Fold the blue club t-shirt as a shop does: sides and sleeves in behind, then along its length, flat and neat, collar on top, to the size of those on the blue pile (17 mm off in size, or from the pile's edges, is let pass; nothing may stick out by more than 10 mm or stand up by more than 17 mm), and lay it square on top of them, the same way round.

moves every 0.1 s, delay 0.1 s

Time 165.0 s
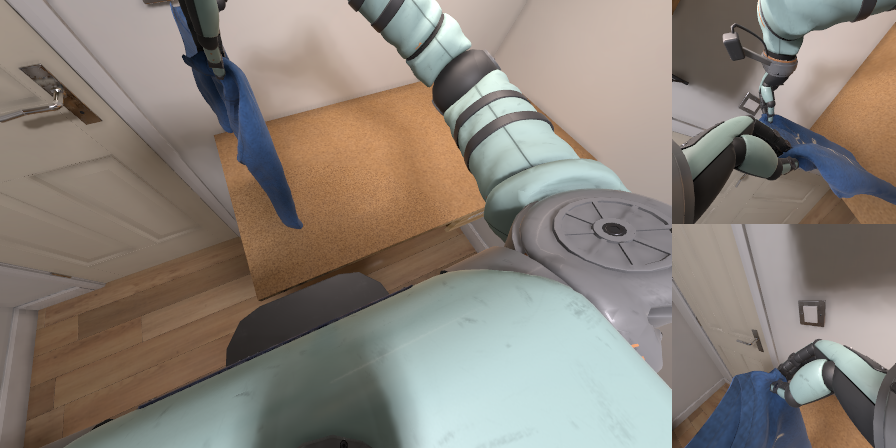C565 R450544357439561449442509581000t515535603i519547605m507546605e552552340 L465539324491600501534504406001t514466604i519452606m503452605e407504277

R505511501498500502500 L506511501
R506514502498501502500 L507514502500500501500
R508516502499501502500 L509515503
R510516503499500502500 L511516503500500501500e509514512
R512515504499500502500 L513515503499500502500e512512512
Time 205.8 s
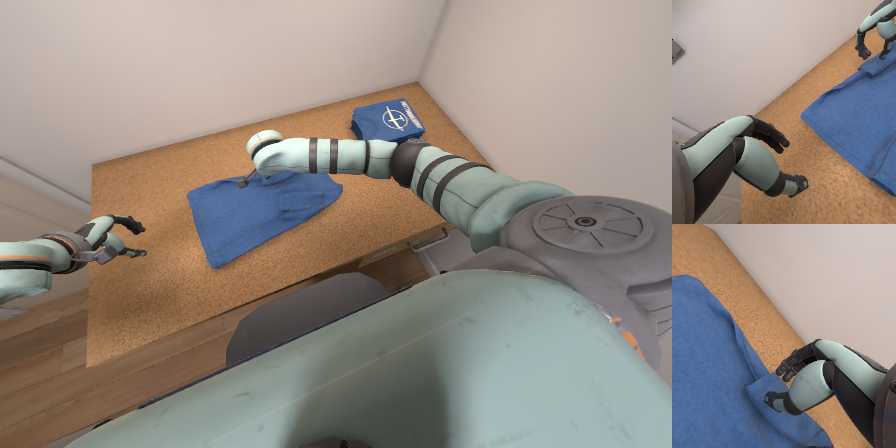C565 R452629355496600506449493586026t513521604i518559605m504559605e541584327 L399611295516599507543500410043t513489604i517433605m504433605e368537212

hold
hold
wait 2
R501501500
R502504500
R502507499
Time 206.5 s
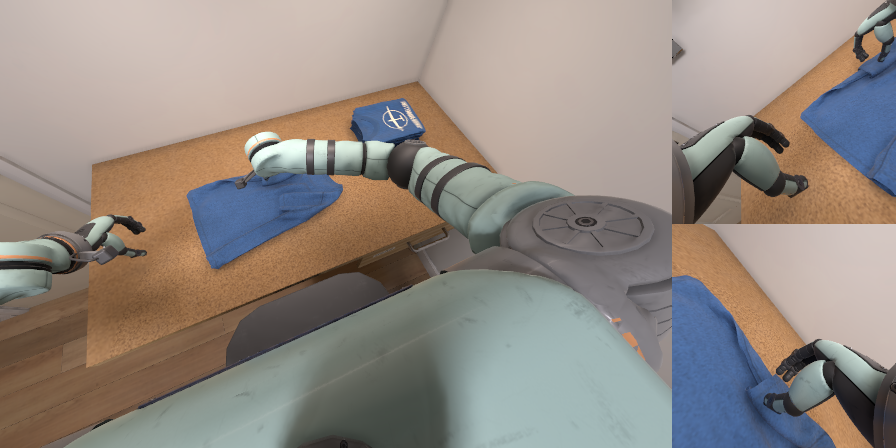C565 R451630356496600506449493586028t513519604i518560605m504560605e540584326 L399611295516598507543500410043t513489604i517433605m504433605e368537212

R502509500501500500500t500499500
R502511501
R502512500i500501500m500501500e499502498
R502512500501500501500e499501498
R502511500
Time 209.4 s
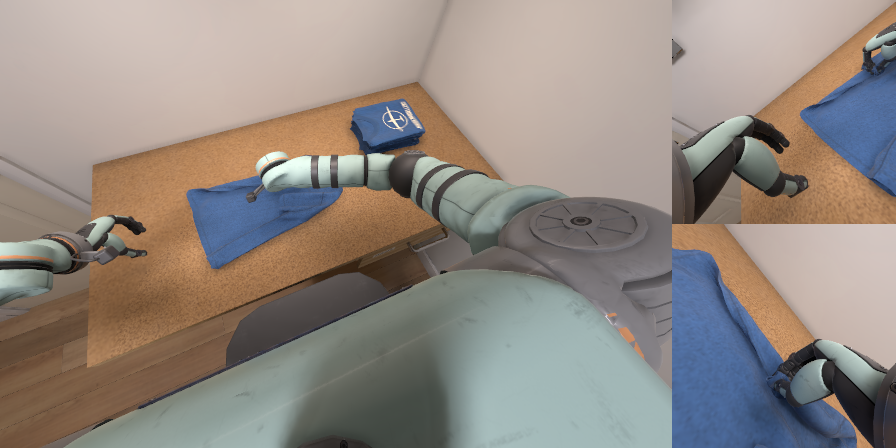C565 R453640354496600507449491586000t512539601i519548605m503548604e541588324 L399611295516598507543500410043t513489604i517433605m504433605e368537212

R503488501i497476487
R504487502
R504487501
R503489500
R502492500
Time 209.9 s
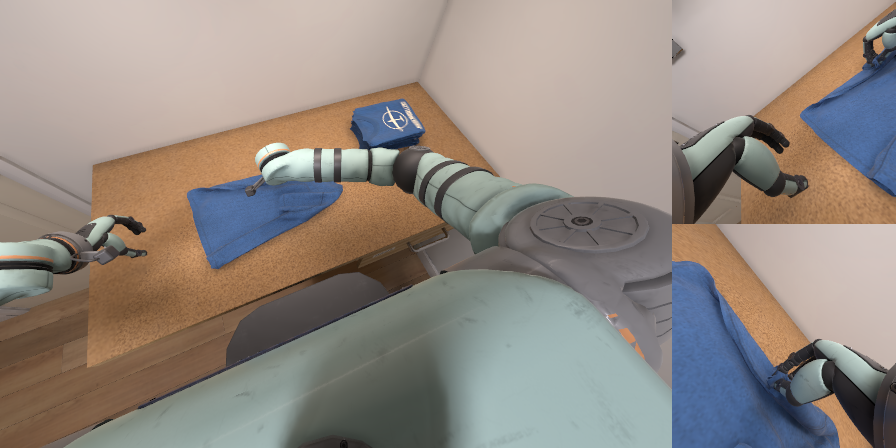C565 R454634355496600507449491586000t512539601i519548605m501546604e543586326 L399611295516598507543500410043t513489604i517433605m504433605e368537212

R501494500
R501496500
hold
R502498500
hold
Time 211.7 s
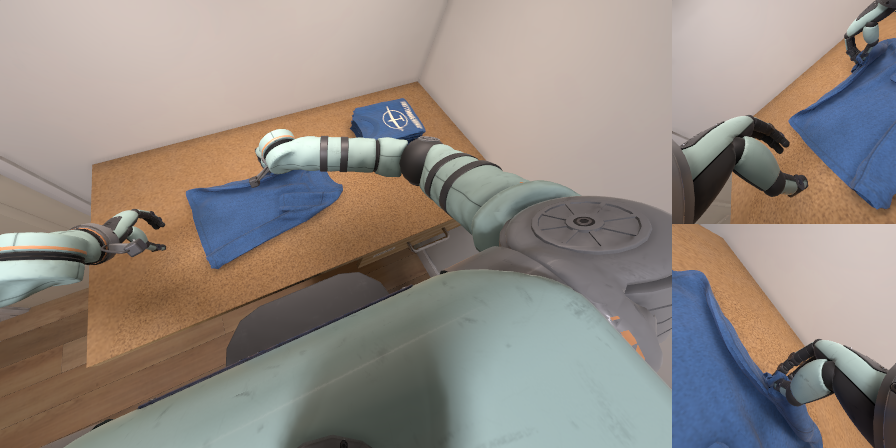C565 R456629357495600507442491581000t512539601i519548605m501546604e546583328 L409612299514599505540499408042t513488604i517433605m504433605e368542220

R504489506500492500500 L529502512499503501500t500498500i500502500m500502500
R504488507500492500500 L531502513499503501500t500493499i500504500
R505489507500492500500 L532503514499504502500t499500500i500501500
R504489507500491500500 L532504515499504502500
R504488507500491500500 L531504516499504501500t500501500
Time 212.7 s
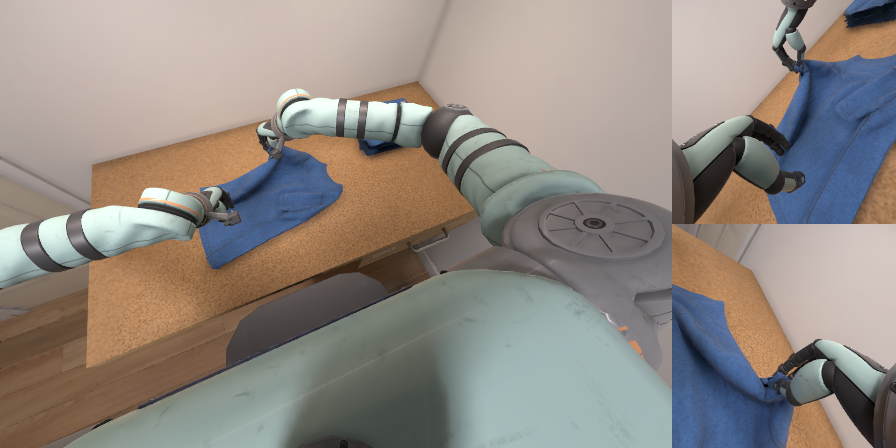C565 R459618366493600505419491558000t512539601i518548605m501546604e553571335 L441619316509600498527496404032t513482604i517438605m504437605e379560255

R504491509500490500500m502488494 L526508520500504502500t501490498i500506499m500504499
R504491509500490500500 L525508521499504502500t500499500i501500500m500501500
R504492509500491500500i498474486 L524508521499504502500t500495499i500503500m500502500
R504493509500491500500 L523509521500504502500t499505501i500498501m500500501
R503493509500491500500t506528482 L521508521500504502500t500504501i500498501m500499501
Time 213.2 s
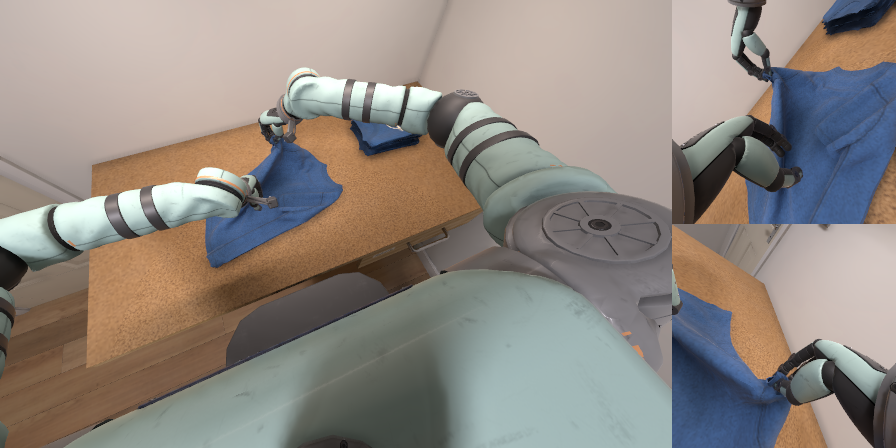C565 R461615372492600504410491542000t512540601i518548605m500545605e555566336 L454624328505600496519495402024t513477603i518441605m504440605e392565269

R503493508500492500500 L518507519500504502500i500499500m500500501
R503494507500493500500 L516507516500504502500m500501500
R502494506500494500500 L514506514i500501500
R501495505500495500500 L512504512501502501500
R501496503500496500500 L509503509e512499508
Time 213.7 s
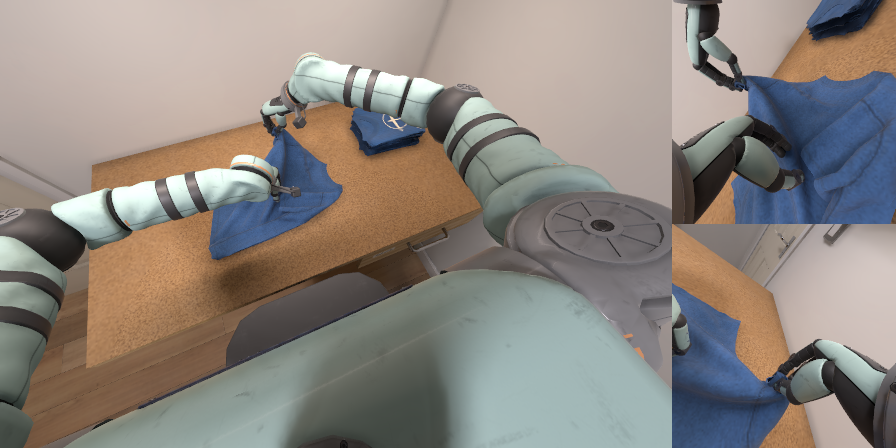C565 R462612376491600502405491529000t512540601i518548606m501546605e553564337 L463629339501600495514494401029t513481605i518440605m504440605e403569278

R502496502501497500500 L507502506500502500500e509498506
R501497501501498500500 L505501504
R501498500500499500500 L503500502
hold
R500498499
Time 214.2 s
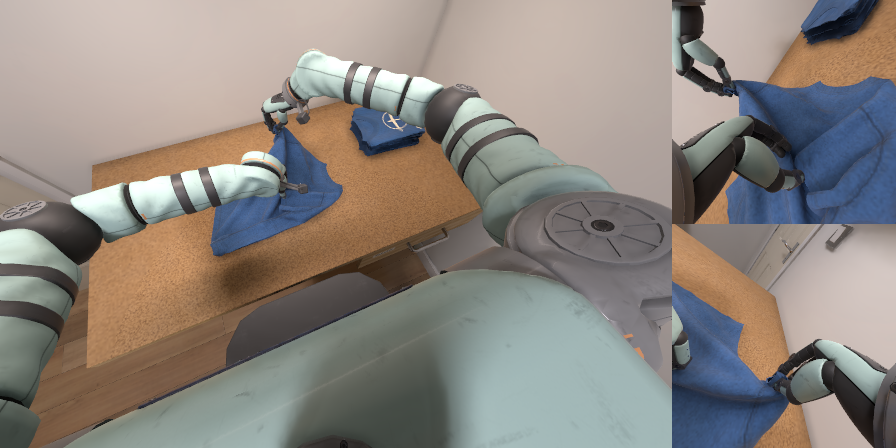C565 R463612378491600502404491525000t512540601i518548606m501546605e553564337 L466631342501600495511494401029t513481605i518440605m504440605e408569280

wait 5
R500498498 L499499499
hold
hold
L500498498
hold
L499498499
R499499499500501500500 L498498499
R498500500500502500500 L497497498
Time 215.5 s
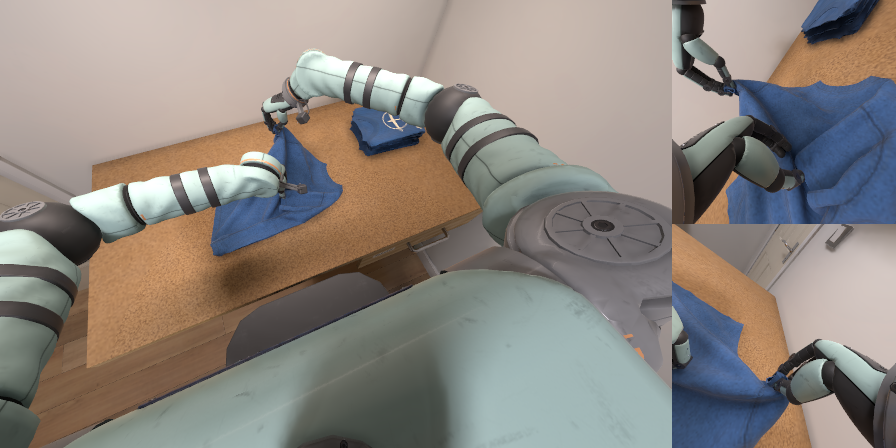C565 R462612378491600502404491525000t512540601i518548606m501546605e553564337 L466631342501600495511495401029t513481605i518440605m504440605e407569280

R498500501499503501500 L494495496501499500500
R497501502499505502500 L492494495501498500500
R495503502499507502500 L489493495501498500500
R495504503498509502500 L486492495501497499500
R494505504498511502500i498473485 L484491494501497499500
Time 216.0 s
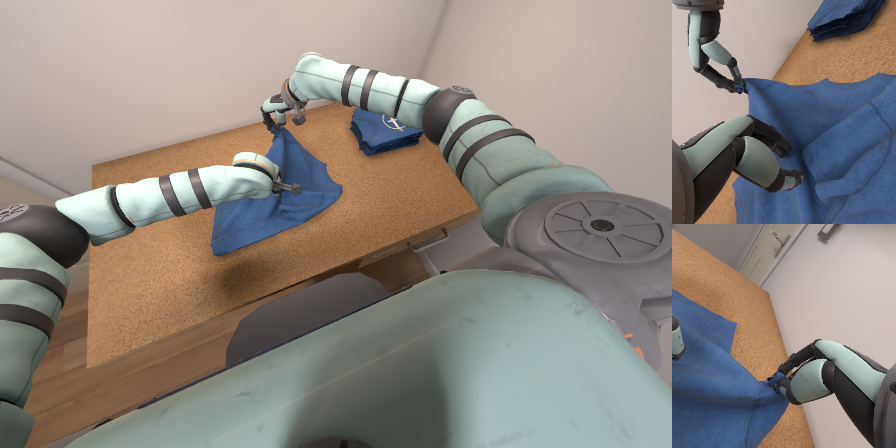C565 R461613379489599501406489533000t512540601i518548606m501546605e551565337 L462629340501600496514496401029t513481605i518440605m504440605e404568278

R493506505498512503500 L482489493501497499500
R492507506497513504500 L479488493501496499500
R492508506497515504500 L477489493502496499500
R492509506497516503500e488503498 L475489493502495499500
R491509506497516504500 L475489493501495499500
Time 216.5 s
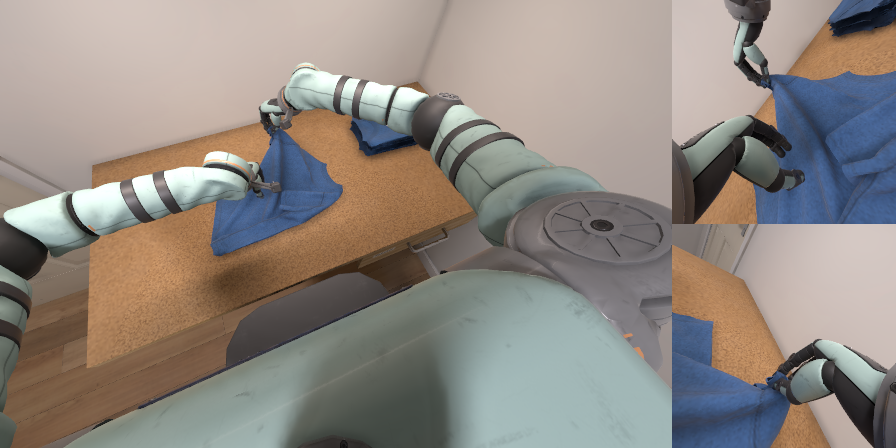C565 R457617383484599499416487553000t512540601i518548606m501546605e547567336 L453624338503600498520498402029t513481605i518440605m504440605e395565272

R491509505497515504500 L474490494501496499500e483490487
R491509504498515504500 L474492496502497500500e484490487
R491510504499516505500 L474493496502497501500
R491511503499516505500 L473494497501498502500
R492511502499515505500 L473496498501498502500
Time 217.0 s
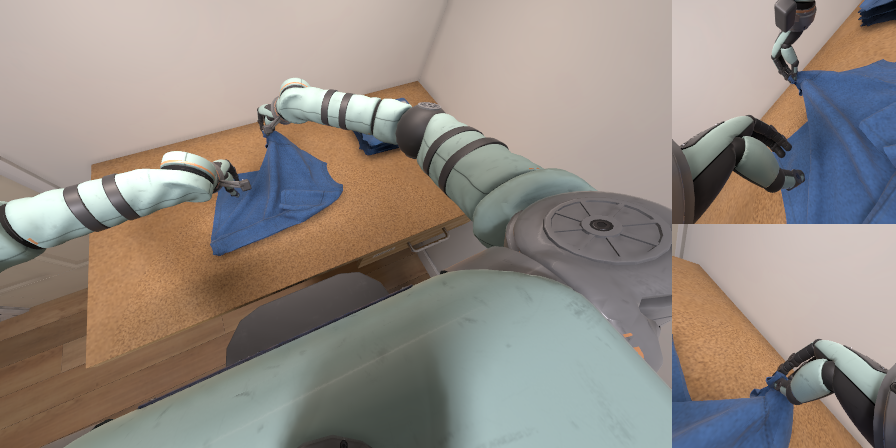C565 R452623386476597499437485576000t512540601i518548606m500546605e541571333 L438619335505600502527501404029t513481605i518440605m504440605e385560264

R492510501499515506500 L473497499501498502500
R491511500499515506500 L473498500501498502500
R491511500499516505500 L473499500501498502500
R491512498499516505500 L473499501502498501500
R492512497499514505500 L474499501502499501500
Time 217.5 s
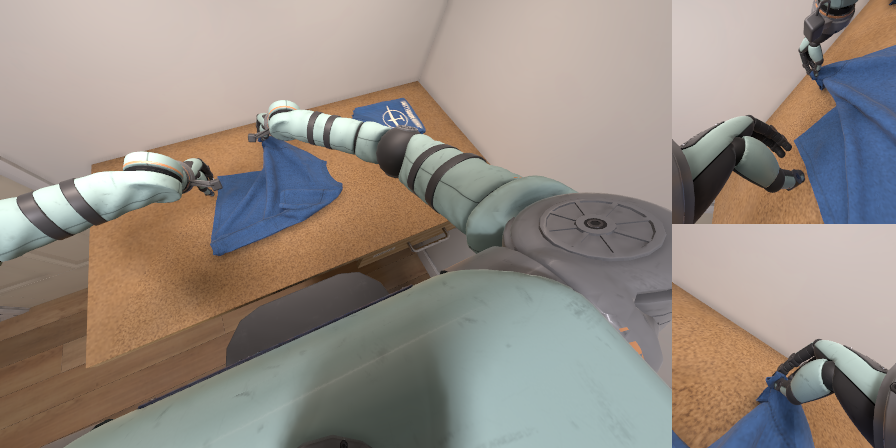C565 R446631388466594505467483593000t512540601i518548606m500546605e532578328 L421618335501600504531504405029t513481605i518440605m504440605e379558257

R492511496499512505500 L475500501501499502500
R493510496500510504500t506528482 L477501502501498502500
R495509496500509504500 L479501502e497496495
R496507495500507503500 L482500501501499501500e498496496
R496505495500506502500m504488493 L485500501501499501500e498498497
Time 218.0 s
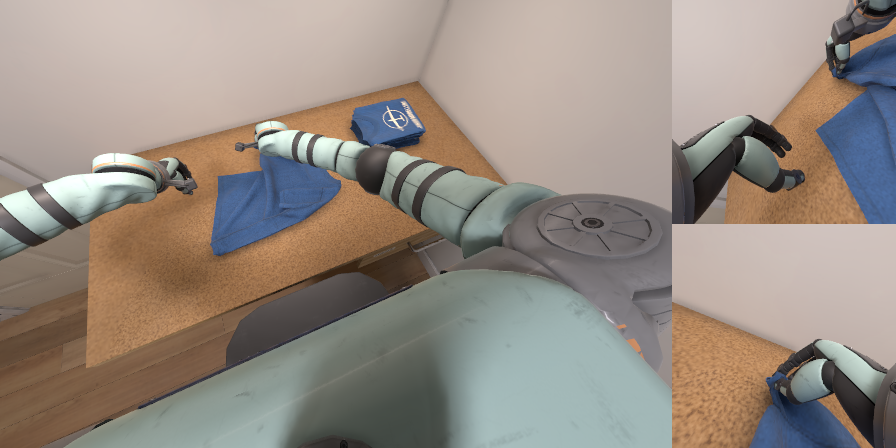C565 R441638387460591512489483598000t512540601i518548606m500546605e523582321 L408619336499600507533507406029t513481605i518440605m504440605e376556251

R497504496500505502500 L489500501501499501500
R498503497500504502500 L491499501
R499501498500503502500t506528481m502487493 L493499500
R501501498 L496499500
hold
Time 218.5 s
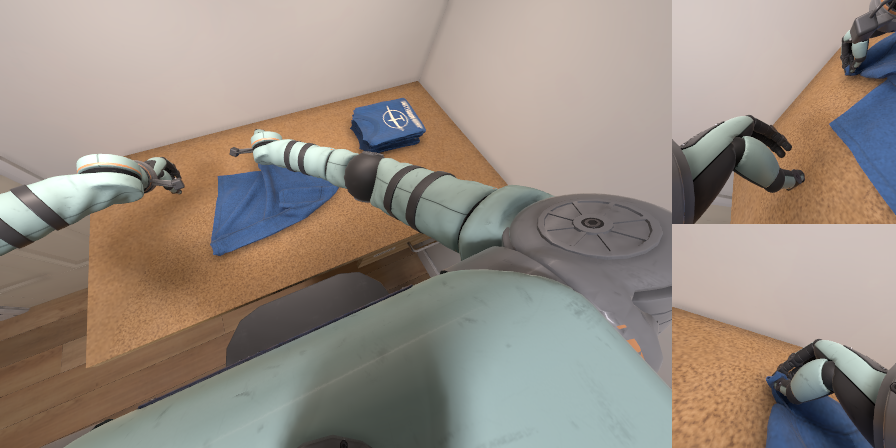C565 R439641386458589515499483599000t512540601i519548606m503546605e518583317 L401620337497600508534508406029t513481605i518440605m504440605e375555249

hold
hold
R501498499
hold
L502498500
hold
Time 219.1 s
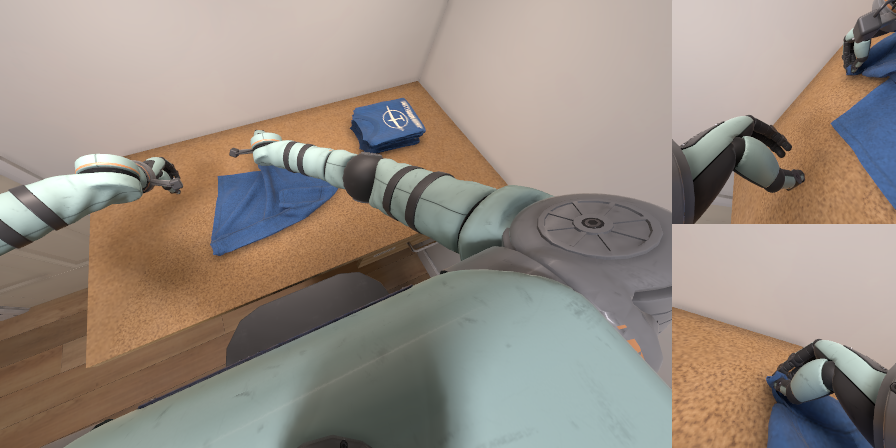C565 R438641385458589515499483599000t512540601i519548606m503546605e517583317 L400620337497600508534508406029t513481605i518440605m504440605e375555249

hold
hold
L504500502t500499500
L507503507500501501500
L512507513499502500500t500495499i500503499m500502499
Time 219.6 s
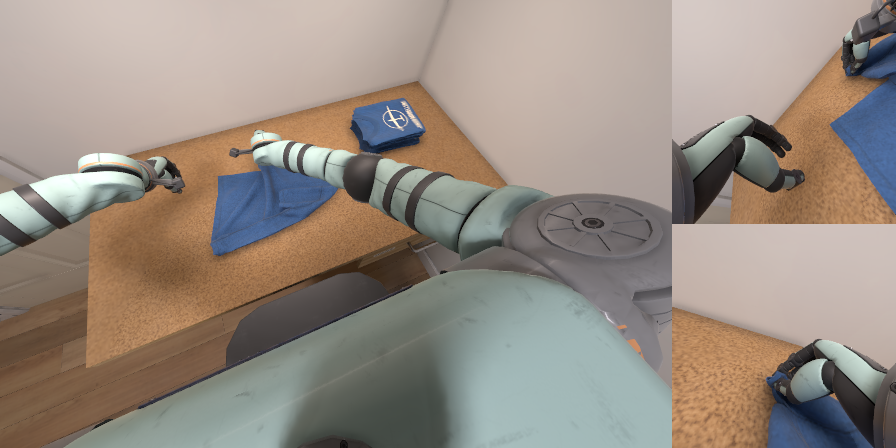C565 R438641386458589515499483598000t512540601i519548606m503546605e517583317 L401620338497600508534508406028t513481605i518440605m504440605e376555250

L517510519498504500500t500498500i500502500m500502500
L519514522498505500500t500493498i500504499m500503499
L519516523498505500500t500500501i500500501m500501500
L518517521498505499500t500496500i500502500m500501500
L516517518499505499500t501488497i500508498m500504499
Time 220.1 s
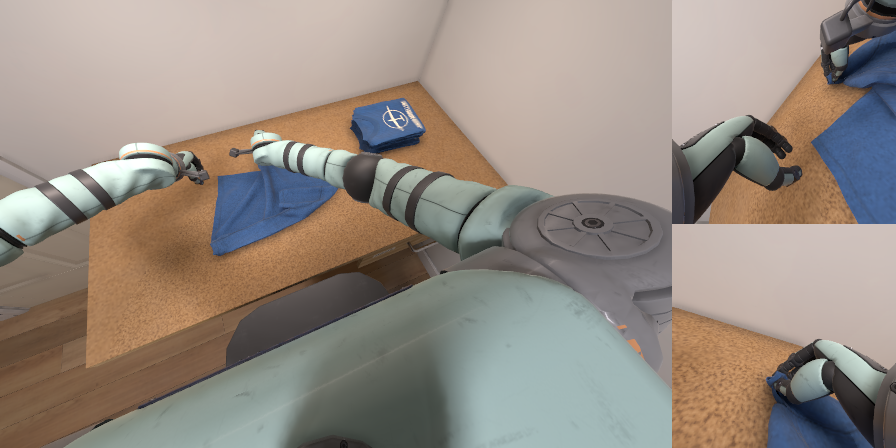C565 R438641385458589515499483599000t512540601i519548606m503546605e517583317 L410628349498600504527504404021t513477604i518443605m504443605e383561261

L514518515499506500500t500498499i500502499m500501500
L511518512498506500500t500493498i500505499m500503499
L508516508498505500500t499506502i500497502m500500501
L505513505499504500500t500501500i500499500
L503509503t500506502i500498501m500500501
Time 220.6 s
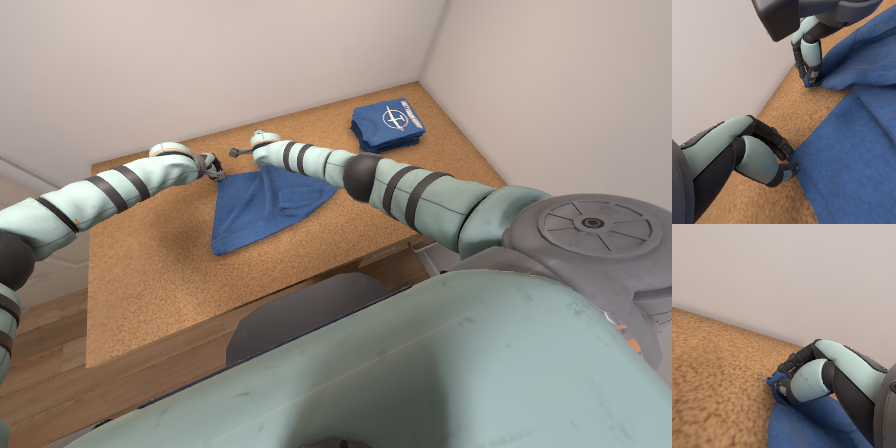C565 R438641385458589515499483599000t512540601i519548606m503546605e517583317 L415639357499600500517500401013t513471603i518447605m504445605e393567269

L503504501500501499500
L502501499500501500500
L501499499t500501500
L501498499500500500500
hold
hold
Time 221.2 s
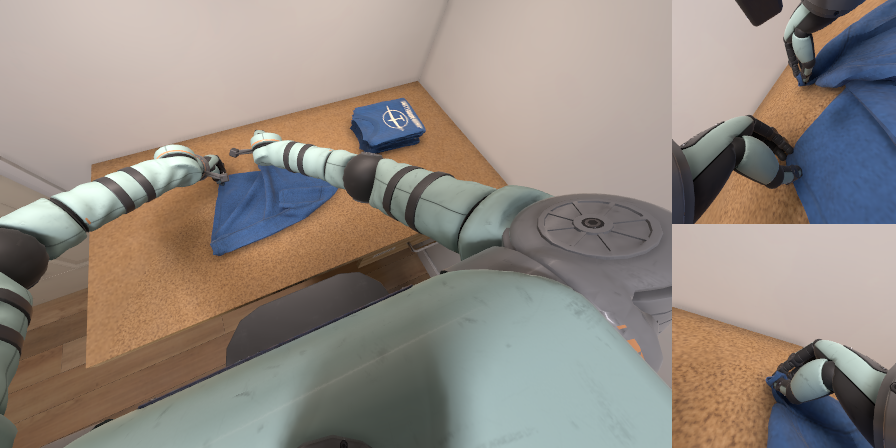C565 R438641385458589515499483599000t513540601i519549606m503546605e517583317 L416641358500600500515500401017t513476604i518446605m504445605e395568271

hold
L500499499
hold
L501500499
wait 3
L500499499
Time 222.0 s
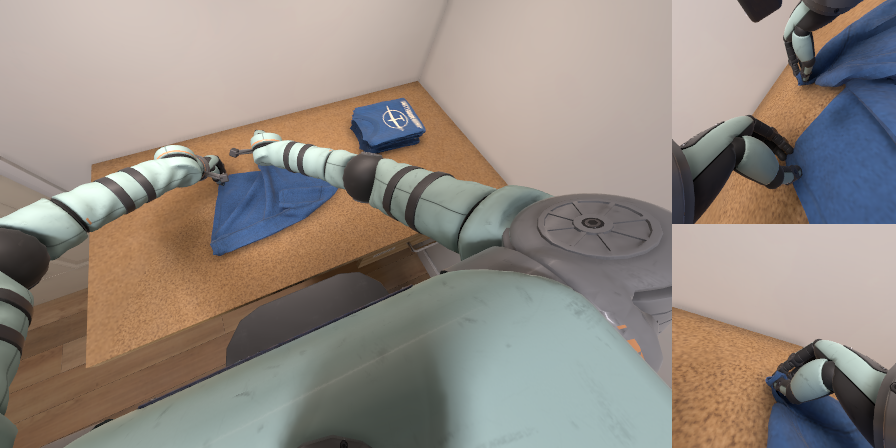C565 R438641385457589515499483599000t513540601i519549606m503546605e517583317 L416642358500600500515500401017t513476604i518446605m504446605e395568271

L499499499
L497499498500499500500t499500500
L495499497500498500500
L494500497500497500500m499500500
L492500496500496500500
L489499495500496501500
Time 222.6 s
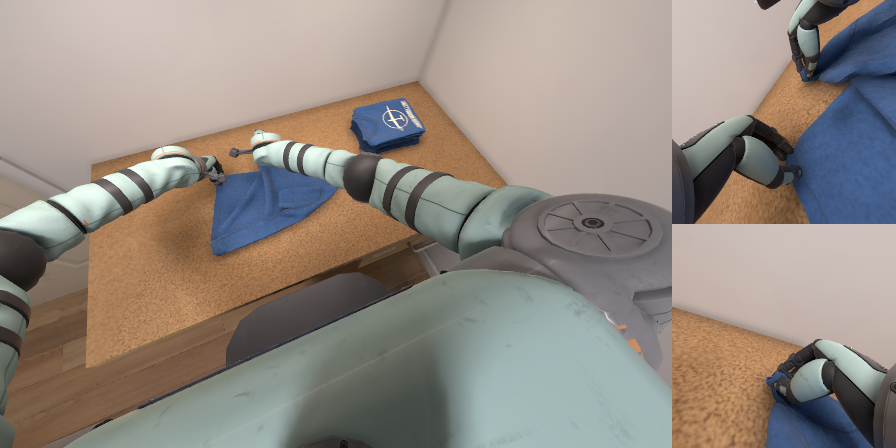C565 R438641385457589515499483599000t513540601i519549606m503546605e517583317 L414642357500600500518500402017t513475604i518446605m504446605e394569270

L487500495500496500500t498501501
L487500496500495500500
L487500495500495500500
L486500494500495500500t498502500m501499500
L486500494500495501500m501500500
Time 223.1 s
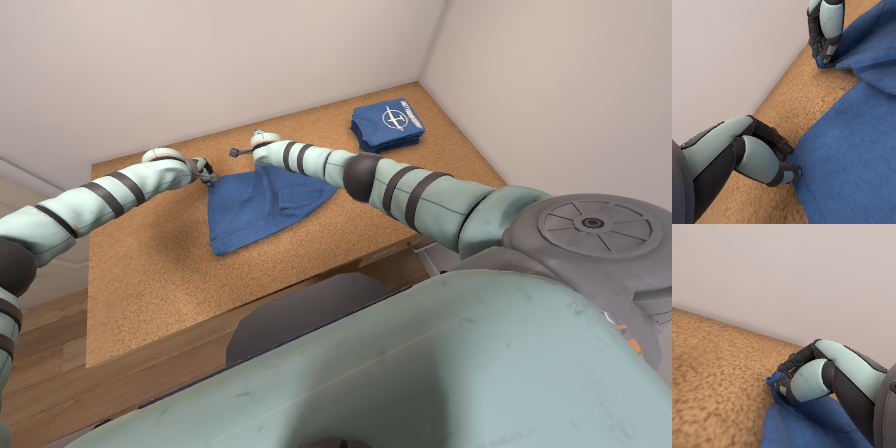C565 R438641385457589515499483599000t513540601i519549606m503546605e517583317 L407642355500600500526500403017t513475605i518446605m503446605e391569268

L487500495500495501500
L486500495500495500500
L486500495500495500500
L487500495500496501500
L487500495500496501500t497501500
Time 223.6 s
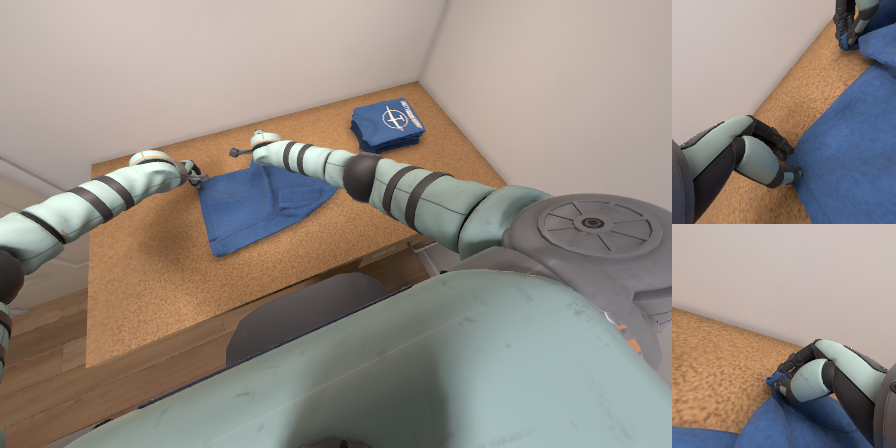C565 R438641385457589515499483599000t513540601i519549606m503546605e517583317 L399642353500600500535500406018t513476605i518446605m504446605e389568265

L487500495500495500500
L488500495500496500500
L490500495500497500500
L492500496500497500500
L494500497500497501500t497500499
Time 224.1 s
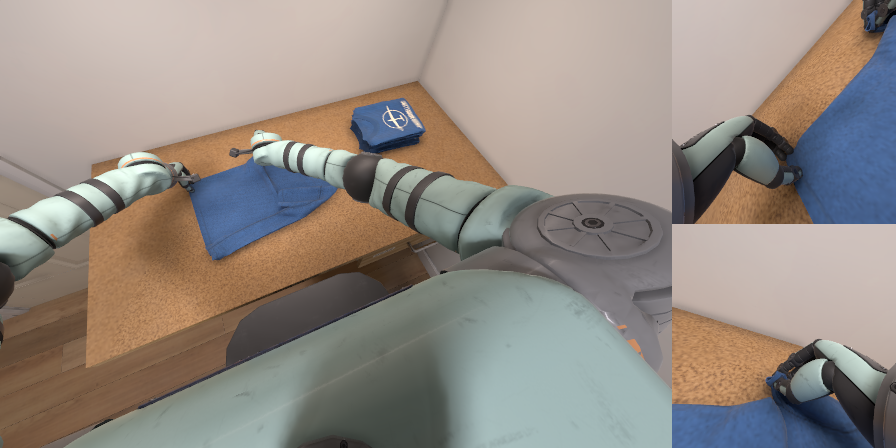C565 R438641385457589515499483599000t513540601i519549606m503546605e517583317 L393642351501600500542499409018t513476605i518446605m504446605e387568263

L496500498
L498500499m499499500
Lt498500500i500499500
hold
Lt499500500m500499501
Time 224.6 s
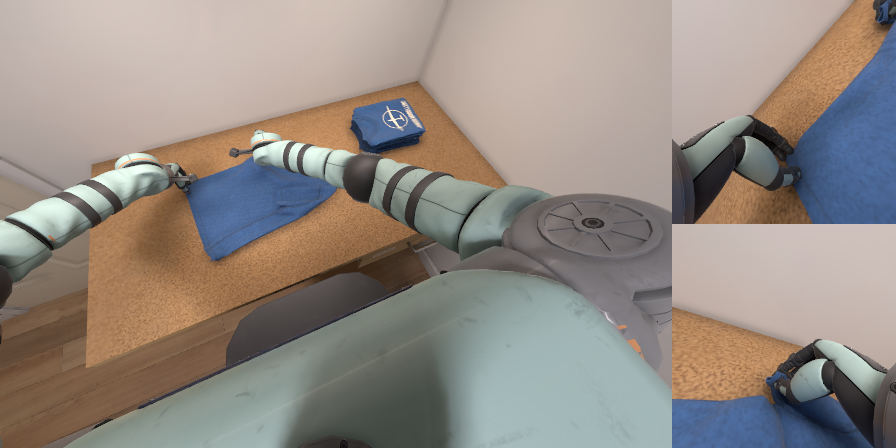C565 R438641386457589515499483599000t513540601i519549606m503546605e517583317 L391642350500600499544500410018t512476604i518446605m503446605e387568262

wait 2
L500499499
Rt504525485i497475488m502489494 L500495499t500499501
Rt502511495i498485494m501494497 L500491499
Rt500491502i499500499m500504500 L500488499
Rt499490503m499502500 L501488499t501500500
Rt499483503i499506499m500508500 L502492499
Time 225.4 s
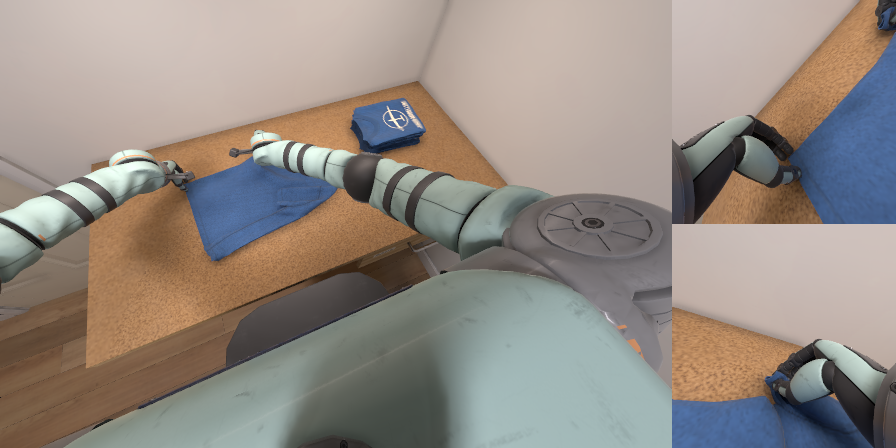C565 R438641385458589515499483599000t513536603i518549606m503548605e518583317 L391639350500600500544500410018t512476605i518445605m503445606e386567261

Rt500489502i499503500m500503500 L502495497
R502493499t500491500i500507500m500506500 L502496495
R502488499t500499500i500501500m500501500 L502495493500499500500
R502486498t500496500i500505500m500506500 L503493491
R502486498i500504500 L503492489t500501500i500499500
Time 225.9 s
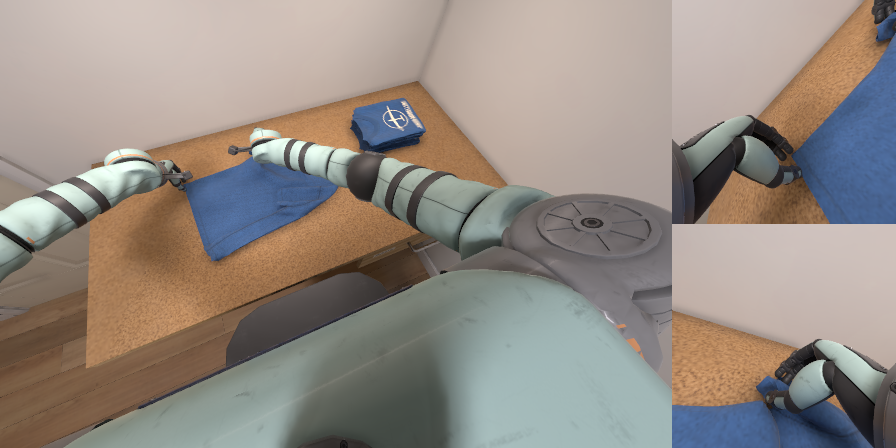C565 R439638385458589515499483598019t512523605i518555605m503554605e519583318 L391636348500600500545500411018t512476605i518445605m503445606e384566260

R502489499 L503491487
R504492499500500499500 L504490486t500501500i500499500m500499500
R506492498500499499500e506496505 L504489484500499500500
R508489498499498498500e510497507 L505489481t500501500i500499500m500498500
R512485498499498497500e514499508 L506488480
